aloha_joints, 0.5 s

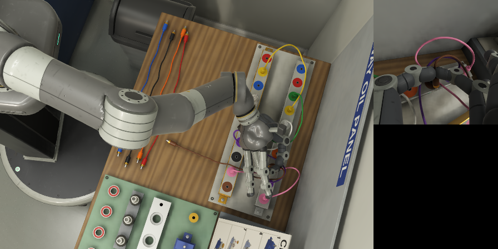R joints 28 73 40 92 72 -81 47, 785 -152 67, 57 -62 -53, -57 -77 29, 0, tips 0 -12 158, 30 94 177, 0 8 162, -30 104 173. Torso joints 870. Base. Camera 543 -364 1408, -2 23 -97, 99 10 0
[0.483, 1.272, 0.705, 1.604, 1.256, -1.422, 0.815, 0.00, 0.000, -0.012, 0.158, 0.030, 0.094, 0.177, 0.000, 0.008, 0.162, -0.030, 0.104, 0.173, 0.870, 0.000, 0.000, 0.000]

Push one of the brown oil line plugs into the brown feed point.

[0.471, 1.300, 0.718, 1.539, 1.255, -1.407, 0.769, 0.00, 0.000, -0.008, 0.156, 0.030, 0.094, 0.176, 0.000, -0.001, 0.156, -0.030, 0.108, 0.171, 0.871, 0.000, 0.000, 0.000]
